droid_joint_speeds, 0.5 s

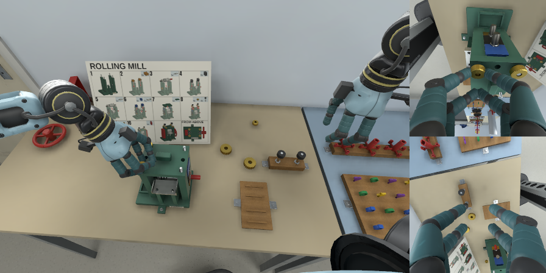R joints 137 101 -119 126 -86 108 58, 331 -401 1129, 1 0 -100, -86 50 -1, 36, tips 19 -26 131, 19 26 131, -19 26 131, -19 -26 131. L joints 102 41 -109 108 -65 59 40, 415 46 1053, -13 -41 -90, 95 -30 0, 16, tips 18 16 129, 19 -16 130, -19 -4 126, -19 5 127. Torso joints 792. Base. Camera 125 -22 1486, 60 -17 -78, -28 -96 0

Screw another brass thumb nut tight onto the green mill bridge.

[0.00, 0.01, 0.00, 0.01, 0.00, 0.00, 0.00, 0.68, 0.000, 0.000, 0.000, 0.000, 0.000, 0.000, 0.000, 0.000, 0.000, 0.000, 0.000, 0.000, -0.12, -0.60, 0.12, -0.62, -0.04, 0.97, -1.97, 0.99, 0.000, 0.000, 0.000, 0.000, 0.000, 0.000, 0.000, 0.000, 0.000, 0.000, 0.000, 0.000, 0.002, 0.000, 0.000, 0.000]
